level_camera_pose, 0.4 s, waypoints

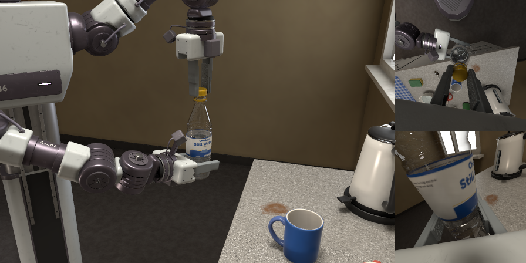R 25 405 828, 71 20 67, 68 1 -73, 57. L 7 226 809, 0 100 0, 69 0 72, 30. Camera 554, 0 37 93, 100 0 0
R506601457571520567568501427057 L502556452500600500569500572030

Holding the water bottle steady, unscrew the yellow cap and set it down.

R506601457572521567568500427055 L501556452500600500569500572020
